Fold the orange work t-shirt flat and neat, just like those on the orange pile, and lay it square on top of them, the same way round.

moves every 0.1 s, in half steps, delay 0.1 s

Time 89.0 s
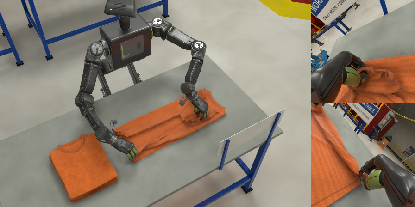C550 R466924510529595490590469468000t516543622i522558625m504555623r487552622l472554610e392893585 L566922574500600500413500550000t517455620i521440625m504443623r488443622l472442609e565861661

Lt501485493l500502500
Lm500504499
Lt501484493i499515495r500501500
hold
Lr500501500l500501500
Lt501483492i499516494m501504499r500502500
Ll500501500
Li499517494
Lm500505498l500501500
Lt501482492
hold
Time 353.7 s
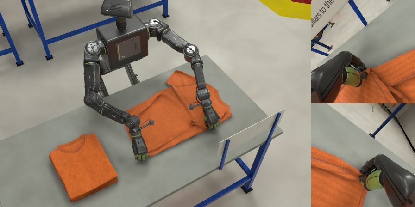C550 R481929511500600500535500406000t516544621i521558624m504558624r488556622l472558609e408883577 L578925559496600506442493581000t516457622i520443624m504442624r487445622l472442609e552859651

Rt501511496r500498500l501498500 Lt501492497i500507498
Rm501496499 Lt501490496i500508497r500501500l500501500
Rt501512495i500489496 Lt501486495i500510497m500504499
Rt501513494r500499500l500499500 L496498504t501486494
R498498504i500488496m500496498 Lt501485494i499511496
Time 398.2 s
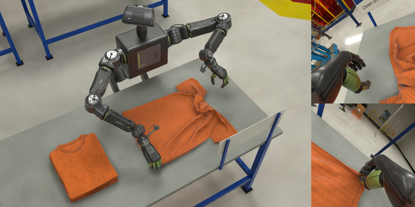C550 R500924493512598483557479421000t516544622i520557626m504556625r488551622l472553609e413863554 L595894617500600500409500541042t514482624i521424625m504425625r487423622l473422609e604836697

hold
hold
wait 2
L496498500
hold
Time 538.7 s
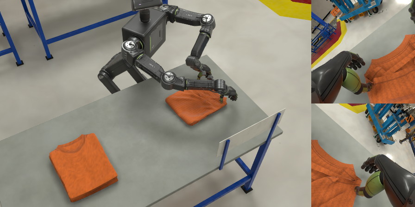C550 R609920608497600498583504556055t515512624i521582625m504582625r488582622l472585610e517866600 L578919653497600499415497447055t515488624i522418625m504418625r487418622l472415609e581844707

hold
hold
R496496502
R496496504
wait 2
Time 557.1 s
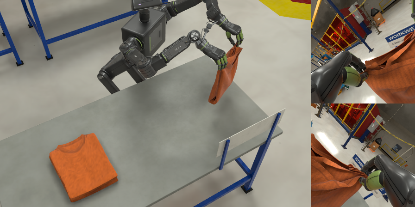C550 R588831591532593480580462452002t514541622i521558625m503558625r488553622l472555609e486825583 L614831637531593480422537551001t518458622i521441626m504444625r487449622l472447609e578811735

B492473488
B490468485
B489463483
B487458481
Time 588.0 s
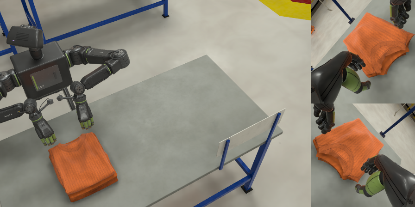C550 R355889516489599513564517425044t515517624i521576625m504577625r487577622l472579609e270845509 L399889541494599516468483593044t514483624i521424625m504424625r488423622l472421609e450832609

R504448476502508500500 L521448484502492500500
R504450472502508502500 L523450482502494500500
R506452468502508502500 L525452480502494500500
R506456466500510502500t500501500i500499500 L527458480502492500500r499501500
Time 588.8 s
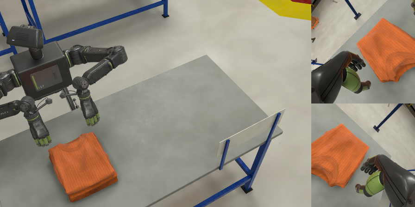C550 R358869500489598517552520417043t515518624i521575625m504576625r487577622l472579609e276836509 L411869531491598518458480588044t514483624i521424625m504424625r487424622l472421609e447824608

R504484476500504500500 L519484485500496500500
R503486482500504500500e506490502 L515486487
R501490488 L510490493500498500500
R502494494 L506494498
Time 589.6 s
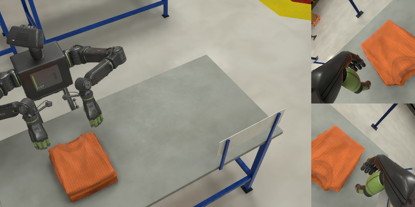C550 R359866495489598518549521416043t515518624i521576625m504576625r487577622l472579609e278834509 L415866527490598519456479587044t514483624i521424625m504424625r487424622l472421609e445824606

R502498500 L500500498
R506500494 L503500492
R511502485 L507502481498498498500
R518504477498502498500 L508504471
R526508470 L511506463498500498500
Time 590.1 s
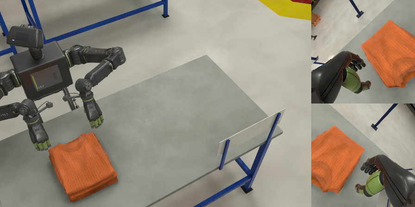C550 R360866493489598518549521416043t515518624i521576625m504576625r487577622l472579609e279835509 L415867525491598518455480587044t514483624i521424625m504424625r487424622l472421609e445824605

R529510462496500498500 L515510455496500498500
R535512457496500496500 L518514447494498498500
R539516451494500496500 L518518441494498498500
R541520451494500496500 L520520438494498496500
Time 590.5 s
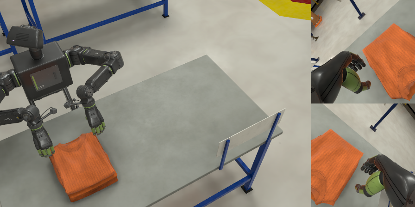C550 R367869484491598516549518415043t515518624i521576625m504576625r487577622l472579609e286836508 L419869514492598516454482587044t514483624i521424625m504424625r487424622l472421609e442826598

R541524451494500496500e540510501 L520524436494500496500
R537528453494500496500e538510501 L518526441494500496500e471516460
R535528457494500496500 L516528447494498496500
R533530462494500494500 L515530453494498496500
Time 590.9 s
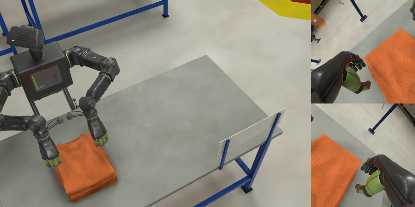C550 R377876471493599511550513414043t515518624i521576625m504576625r487577622l472579609e297840509 L424876498494599512453487587044t514483624i521424625m504424625r487424622l472421609e435831588

R529534464494500496500 L513534457494498496500
R526536468494500496500 L513536461492498497500
R524538474494500496500 L512538465492498497500
R521540478494500496500 L508540471494498496500
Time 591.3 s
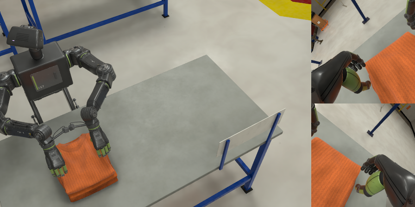C550 R383883464495600508550509414043t515518624i521576625m504576625r487577622l472579609e302843509 L427883489496600508452491587044t514483624i521424625m504424625r487424622l472421609e431835583

R519540481494500496500 L506540475494498496500
R513540485494500496500 L505542482494498498500
R509540489494500496500 L505542488494498498500
R508538495494502496500 L503536492
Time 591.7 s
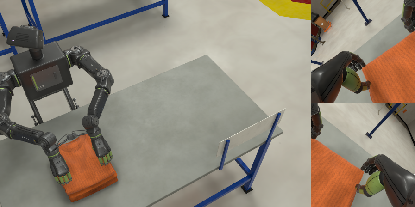C550 R388892459497600504551505414043t515518624i521576625m504576625r487577622l472579609e306849509 L429892483498600504451496587044t514483624i521424625m504424625r487424622l472421609e429841579

R504532498e502512502 L502532496496500498500
R500526500498500498500 L500524500496500498500
R500518500498500498500 L500520502
R500512502498500498500 L498512502498498498500
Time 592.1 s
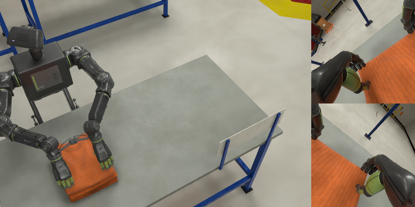C550 R389900457499600501550501414043t515518624i521576625m504576625r487577622l472579609e306852509 L430900481499600501450499587044t514483624i521424625m504424625r487424622l472421609e429845578

R500506502 L498508502
R498504502 L500504502
R498506504 L500504504
R498512504 L498510504
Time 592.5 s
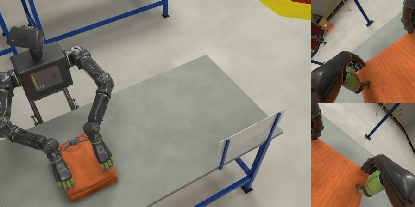C550 R389903457500600500550500414043t515518624i521576625m504576625r487577622l472579609e305854509 L430903481500600500450500586044t514483624i521424625m504424625r487424622l472421609e429847578

R500518502 L498516504
R500518502 L498518502
R500518502 L500518502
R498520502 L500518502
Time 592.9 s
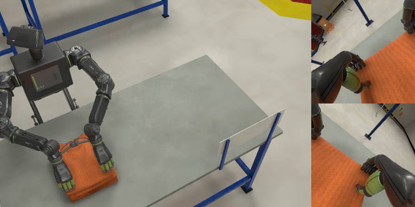C550 R389907457500600500550500414043t515518624i521576625m504576625r487577622l472579609e305856509 L430907481500600500450500586044t514483624i521424625m504424625r487424622l472421609e429849578

R498520502 L500516502
R498514502 L500512504
R500506502 L500508504
Ri501500500
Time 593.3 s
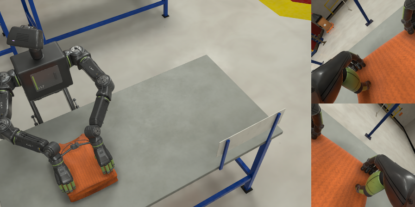C550 R389911457500600500550500413043t515518624i521576625m504575625r487577622l472579609e305858509 L430910481500600500450500586044t514483624i521424625m504424625r487424622l472421609e428850578

Rm501501501 Lt501500500
Rt500499500
hold
Rr500499499
Rm500502501
Rt500499501m500503501r500501500 L498498502t500501501i500499500m500499500r500499500
R498498504i500501500m499503501 L498496502
R498494504t500497501i500502500m499505501r500502500l500502500 L500492502t500502501i500497500m500498500r500498500l500498500
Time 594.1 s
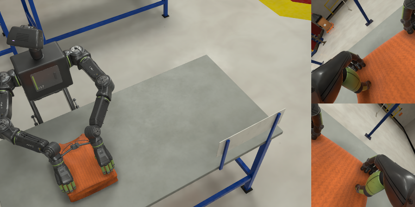C550 R389911457500600500550500414044t515517625i521576625m504576626r487577622l472579609e306858509 L430910481500600500450500586044t515483625i521424625m504423625r487423622l472421609e428850578

R500488502t500497500i500502500m499505500 L500486502t500502500m500498500
R500480502t500496500i500503500m500505500r500502500l500502500 L500480504t500504500i500497500m500497500r500498500l500498500
R498474502502500502500m500504500 L498476504502502502500t500502499i500499500m500499500
R496470504r500502500l501502500 L498472504t500502499i500499500m500499500r500498500l500498500
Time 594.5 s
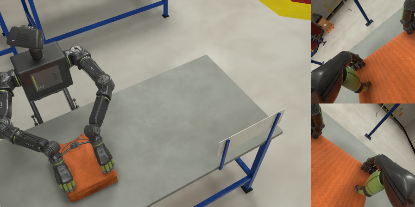C550 R389908457499600500550501414051t515514625i521579625m504581626r487579621l472581609e306857509 L430908481500600501450499586050t515486625i521421625m504421625r487421622l472419610e429849578

R498466506502500502500m500499500 L498466506502500502500m500499500
R494462506504500502500t500499499i500501500m500499499r500502500l500502500 L499462508504500502500i500498500m500498500r500498500l500498500
R495456508 L497458510t500501500
R491454511502500502500t500498500i500502500m500501500r500502500l500502500 L495456512504502502500t500502500i500498500m500498500r500498500l500498500
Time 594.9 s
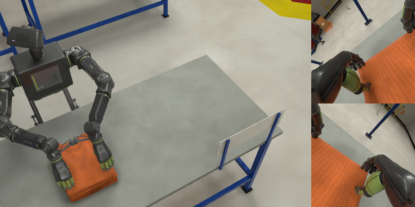C550 R388901458498600503550503413053t515513624i521580625m504581625r487581621l472583609e306854509 L429901482498600503450496587052t515487624i521419625m504419625r487419622l472417610e429846578

R489452513504500504500t500499500e498472502 L495454516504502502500
R489452517t500498500i500502500m500502500r500502500l500502500e498470500 L495454520504502502500t500502500i500498500m500498500r501497500l500498500
R487454519504500502500 L494452525504502502500
R483456521504500502500t500498500i500502500m500502500r500502500l500502500 L492456527504500502500t500502500i500498500m500498500r500498500l500498500
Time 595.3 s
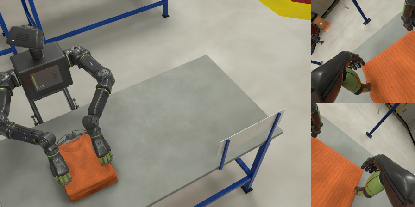C550 R386891461497600505550506414057t515511624i521582625m504582625r487583621l472586609e304848509 L428891485497600506452493587056t515489624i521417625m504417625r488417622l472414610e430840580

R480454524504500504500l500501500 L490456529504500502500
R478458530504500504500t500498500i500503500m500502500r500502500l500502500 L490458535504502504500t501503500i500498500m500498500r500498500l501498500
R476460532504500502500r500502500 L489460539504502504500
R474462534504500502500t501498500i500502500m500503500r500502500 L487462541504502502500t500502500i500498500m500498500r500498500l500499500
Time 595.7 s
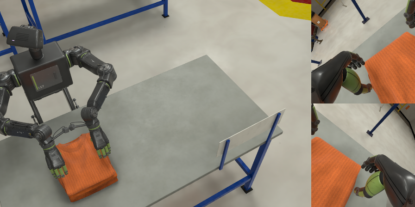C550 R381881467495599509550510414061t514509624i521585625m504585625r487585621l472588609e299842508 L426881493495599509453490587061t515492624i521415625m504415625r488414622l473411609e434834586

R473464538504498502500l500501500 L485466545504500502500
R469466540504498504500t500498500i500502500r500502500 L483466549504500502500t500502500i500498500m500498500r500498500l500499500
R465466545504500504500e468478502 L480468554504502502500
R464470551504500504500t500497500i500502500m500502500r500503500l501502499 L478470560504502504500t500503500i500497500m500497500r500498500l500498499
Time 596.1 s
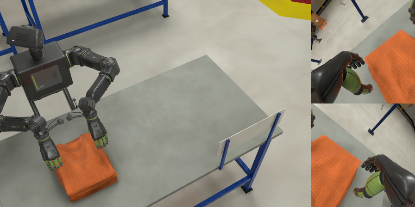C550 R374874476493599511550513414065t515507624i522587625m504587625r487588621l472590609e291838508 L422874503494599512453487587065t515493624i521413625m504413625r488412622l473411609e438829592

R462474555506500504500t500498500r500502500 L478474564506500504500t500502500r500498500
R460476557t500498500i499502500m500503500r500502500 L479476566506502502500t500502500m500498500r500498500l500497499
R460480555504500502500 L477480566504502502500
R462484555504500502500t500498500i500502500r500502500l499504499 L474484564504500502500t500502500i500498500m500498500r500498500l499495498e517484535
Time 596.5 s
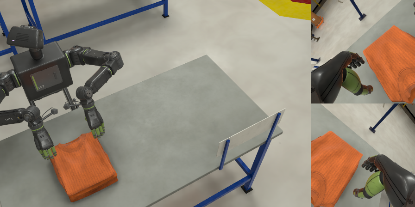C550 R366869486492599514550516415069t515505624i521589625m504589625r487590621l473589609e285836509 L418869516493599515454483587069t515495624i521411625m504411625r488410622l473411609e442826599

R464486553504500502500 L476486562504500502500e512484531
R465490549504500504500t500497500i500502500m500502500r500502500l499505498 L480490554504502502500t500502500i500498500m500498500r500498500l500497499e512490529
R471492544t500498500 L481492547
R476492536t500498500i500502500m500503500r500502500l500503499 L485492541502500502500t500502500i500498500m500498500r500498500l500496498
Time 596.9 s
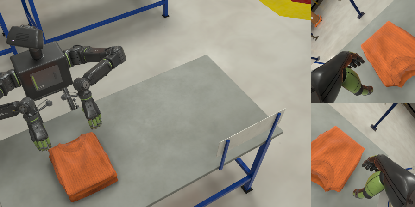C550 R358867498490598517549519415074t515502624i521591625m504591625r487592621l473591608e276835509 L412867530492598517455481587074t515497624i521409625m504409625r487408622l473408608e446823608

R480496529i500502500 L486496535502500502500t500502500
R483498521502500502500t500498500i500502500r500502500l499504499 L490498527t500503500i500498500m500498500r500498500l499497499
R491498515 L493498517r500498500
R495498510i500501500 L497496508502500502500
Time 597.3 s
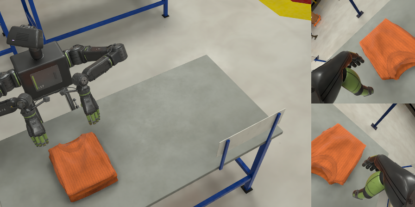C550 R354866503489598517549520415078t515500624i521593626m503593625r487594621l472594607e273835510 L410866535491598518455480587079t515500624i522407625m503407625r487406622l472406607e447822611

hold
Rl500502499
hold
hold
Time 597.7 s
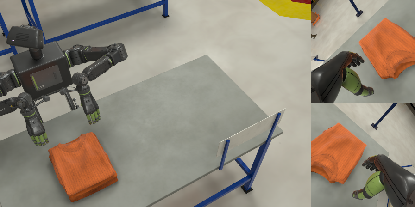C550 R354866504489598518549521415079t515500624i521594626m503593625r487594621l473594608e273835510 L410866536490598519455479587079t515501624i522407625m503406625r487405622l472404607e447822611

hold
hold
hold
hold
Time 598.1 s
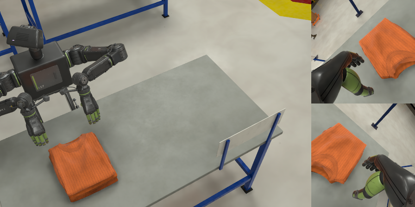C550 R354866504489598518549521415079t515500624i521594626m503593625r487594621l473593608e273835510 L410866536490598519455479587079t515501624i522407625m503406625r487405622l472404607e447822611

hold
hold
hold
hold
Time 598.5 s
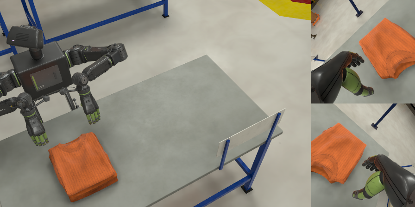C550 R354866504489598518549521415079t515500624i521594626m503593625r487594621l473593608e273835510 L410866536490598519455479587079t515501624i522407625m503406625r487405622l472404607e447822611

done
